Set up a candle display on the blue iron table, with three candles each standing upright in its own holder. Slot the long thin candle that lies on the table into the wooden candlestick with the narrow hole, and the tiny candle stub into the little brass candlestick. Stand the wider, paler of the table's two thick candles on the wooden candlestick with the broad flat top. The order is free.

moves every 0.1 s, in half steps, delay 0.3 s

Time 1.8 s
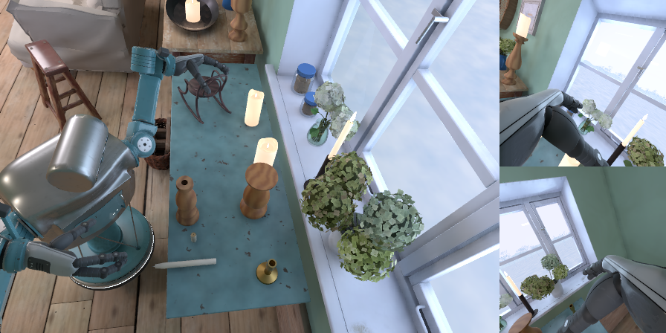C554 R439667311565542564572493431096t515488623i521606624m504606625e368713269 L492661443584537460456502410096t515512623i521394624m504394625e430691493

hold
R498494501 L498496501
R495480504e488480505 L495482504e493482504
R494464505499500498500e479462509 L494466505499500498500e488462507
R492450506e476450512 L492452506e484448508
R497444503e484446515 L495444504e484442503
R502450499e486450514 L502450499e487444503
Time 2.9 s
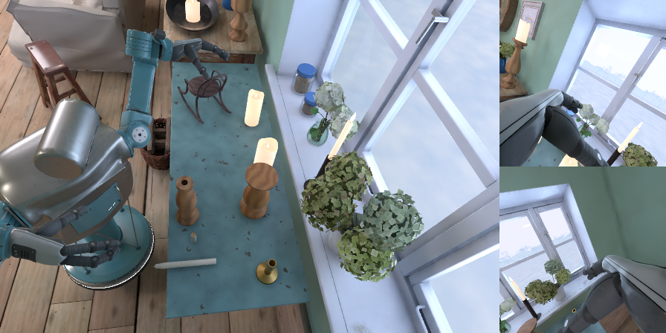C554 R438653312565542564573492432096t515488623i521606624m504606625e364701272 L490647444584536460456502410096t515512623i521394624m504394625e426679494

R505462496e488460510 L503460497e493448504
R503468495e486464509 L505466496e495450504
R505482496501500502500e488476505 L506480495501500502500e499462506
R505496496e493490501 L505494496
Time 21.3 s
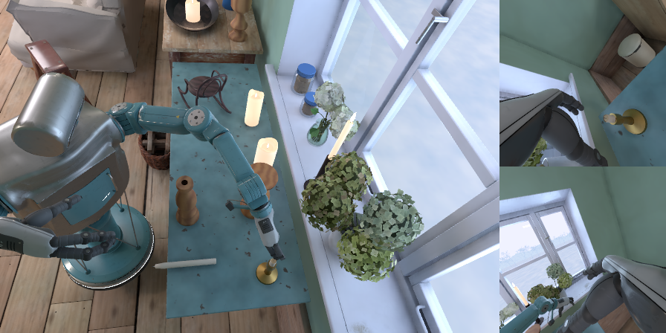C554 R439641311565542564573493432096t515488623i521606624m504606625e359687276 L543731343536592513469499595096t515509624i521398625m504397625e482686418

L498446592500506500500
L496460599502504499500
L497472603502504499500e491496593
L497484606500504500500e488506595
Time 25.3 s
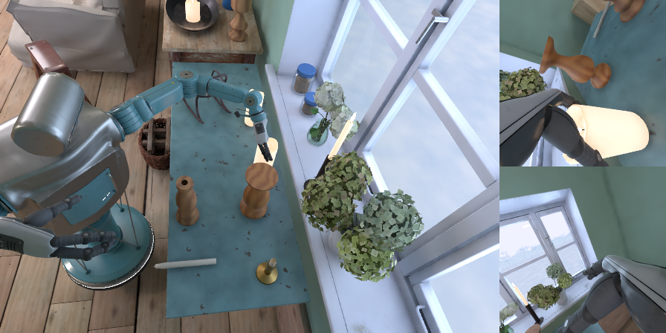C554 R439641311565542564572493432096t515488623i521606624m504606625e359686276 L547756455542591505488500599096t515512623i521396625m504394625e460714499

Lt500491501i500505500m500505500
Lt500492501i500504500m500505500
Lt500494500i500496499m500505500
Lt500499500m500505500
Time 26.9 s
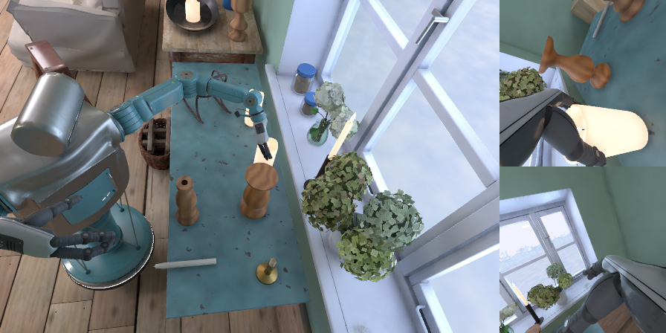C554 R439641311564542564573493432096t515488623i521606624m504606625e359686276 L547755455541591506488499599079t516500625i521405627m504406625e460713498

L494394487499496498500
L496388483499494498500
L495384481500492500500
L494382479500492500500t499455493m501519498
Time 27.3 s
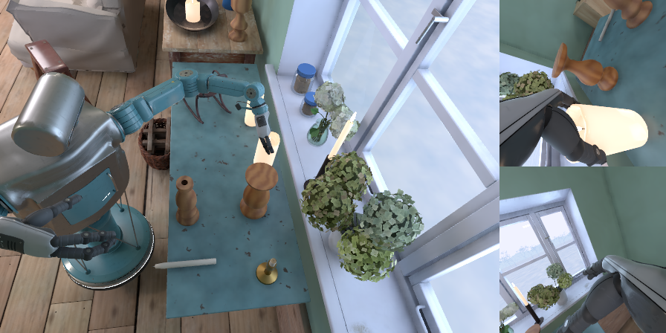C554 R439641311564542564573493432096t515488623i521606624m504606625e359686276 L547742454541591505488500599079t517499625i521404627m504405625e461712498

L494382477500490500500
L494382477500490500500
L493382475502492499500
L493384472500492497500
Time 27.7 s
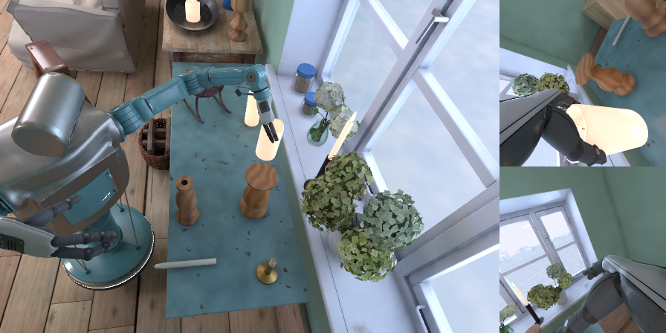C554 R439641311564542564573493432096t515488623i521606624m504606625e359686276 L546716450541591508481500598079t517499625i521404627m504405625e466704493

L490390459499492498500
L487398446500492500500
L480418426500492500500
L476440408502490499500t498456493
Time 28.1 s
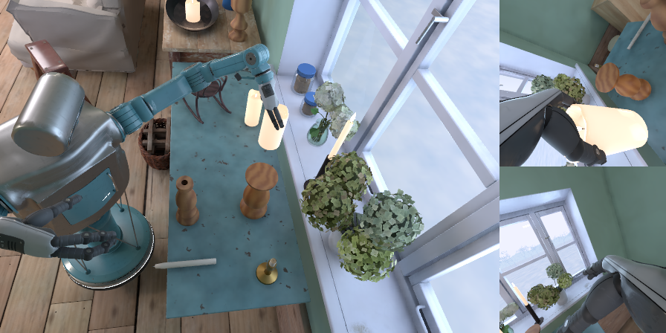C554 R439641311565542564572493431096t515488623i521606624m504606625e359686276 L545696445541591510476500597079t517499625i521404627m504405625e470695487

L475468394502492499500
L474486389500492500500
L474494389499492498500
L475498394499492498500e508478460
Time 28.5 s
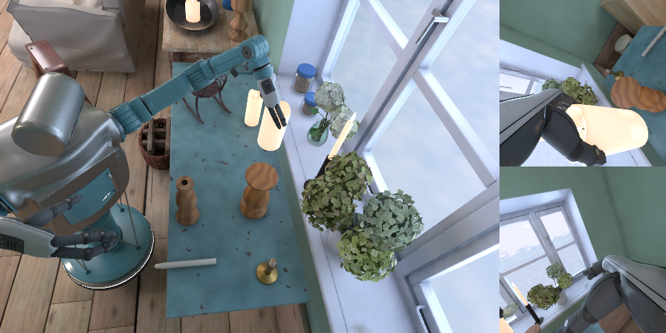C554 R439641311564542564572493432096t515488623i521606624m504606625e359686276 L541681429540591513470499595079t516499625i521405627m504405625e474685477

L479512414499494498500e506486472
L483528439e505502488
L492536471500498500500e504512502
L497534490
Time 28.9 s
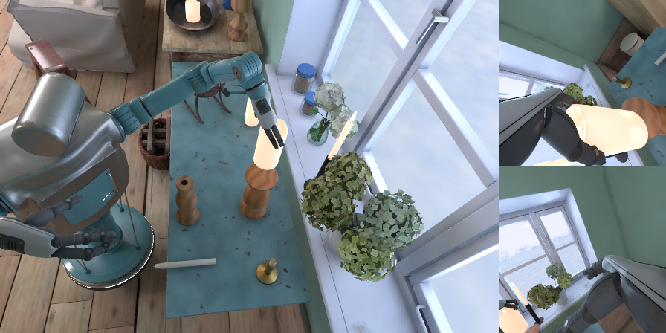C554 R439641310564542564573493432096t515488623i521606624m504606625e359686276 L536682405539591516464500593079t515499625i521405627m504405625e477679467

L497520500
hold
hold
L498494501
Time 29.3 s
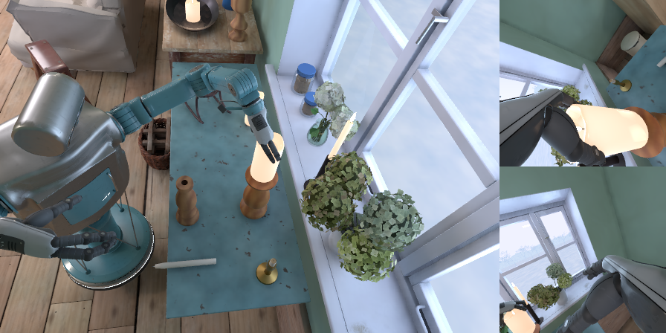C554 R440641310564542564572493432096t515488623i521606624m504606625e359686276 L535690400539591516463499593079t515499625i521405627m504405625e478682467

hold
L498496501
L498500501
L498504501
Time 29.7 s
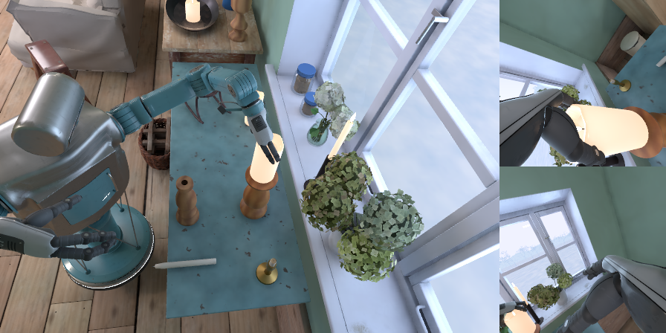C554 R439641311564542564572493432096t515488623i521606624m504606625e359686276 L535690401539591516463499593079t515499625i521405627m504405625e478682468

L498506501
L498506501
L498506501
L498506501
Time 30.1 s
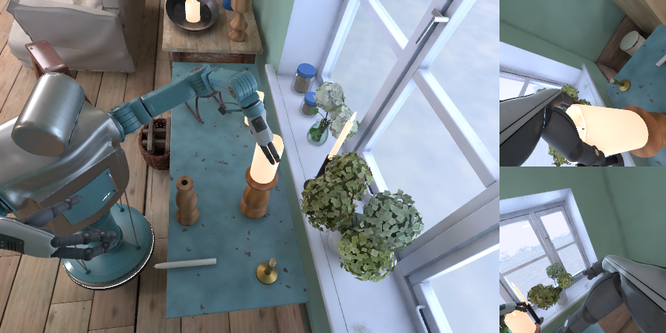C554 R440641311564542564573493432096t515488623i521606624m504606625e359686276 L535692401539591516463499593079t515499625i521405627m504405625e478683468

L498508501
L497508500
L497506500
L499504498
